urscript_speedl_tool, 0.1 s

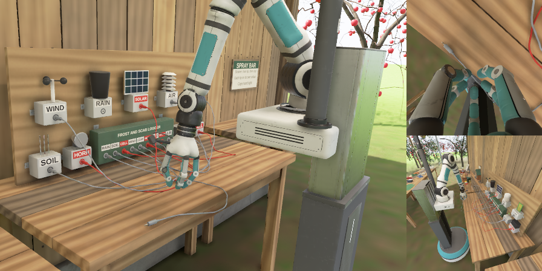R -58 417 1026, -14 98 -13, 79 19 58, 29, tips 0 -23 146, 22 -7 146, 13 18 147, -13 18 146, -21 -7 147. Base. Camera 514, 1 25 97, 100 -6 0

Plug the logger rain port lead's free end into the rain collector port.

speedl(in_tool([-0.062, -0.062, 0.105, -0.10, -0.15, -0.29]), a=5)
rq_move(208)
set_thumb([0.000, 0.000, 0.000])
set_index([0.000, 0.000, 0.000])
set_middle([0.000, 0.000, 0.000])
set_ring([0.000, 0.000, 0.000])
set_little([0.000, 0.000, 0.000])
set_base([0.000, 0.000, 0.00])
